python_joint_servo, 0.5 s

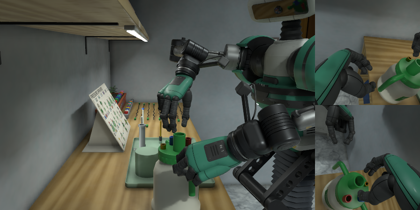R joints 101 18 -90 105 69 -65 51, 434 125 265, -1 0 -100, 75 67 -1, 44, tips 16 17 125, 24 77 125, 7 76 125, -10 40 66, -22 40 58. L joints 25 101 -41 116 143 -25 -1, 435 283 211, -4 -73 -69, -100 -1 7, 27, tips 15 -26 124, 24 -68 125, 6 -68 125, -10 -41 66, -21 -39 60. Torso joints 283. Base. Camera 622 859 474, -17 -96 -20, -98 17 1
right.servo_j([1.770, 0.310, -1.573, 1.825, 1.202, -1.135, 0.895])
right.gripper.move(0.044)
right.move_thumb(0.016, 0.017, 0.125)
right.move_index(0.024, 0.077, 0.125)
right.move_middle(0.007, 0.076, 0.125)
right.move_ring(-0.010, 0.040, 0.066)
right.move_little(-0.022, 0.040, 0.058)
left.servo_j([0.441, 1.766, -0.712, 2.030, 2.493, -0.444, -0.013])
left.gripper.move(0.027)
left.move_thumb(0.015, -0.026, 0.124)
left.move_index(0.024, -0.068, 0.125)
left.move_middle(0.006, -0.068, 0.125)
left.move_ring(-0.010, -0.041, 0.066)
left.move_little(-0.021, -0.039, 0.060)
torso.move(0.283)
base.move(0.000, 0.000, 0.000)

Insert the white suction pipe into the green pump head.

right.servo_j([1.782, 0.333, -1.563, 1.841, 1.225, -1.143, 0.882])
right.gripper.move(0.042)
right.move_thumb(0.015, 0.019, 0.125)
right.move_index(0.024, 0.075, 0.125)
right.move_middle(0.007, 0.075, 0.125)
right.move_ring(-0.010, 0.040, 0.065)
right.move_little(-0.022, 0.039, 0.059)
left.servo_j([0.431, 1.766, -0.706, 2.043, 2.479, -0.431, 0.001])
left.move_little(-0.020, -0.039, 0.059)
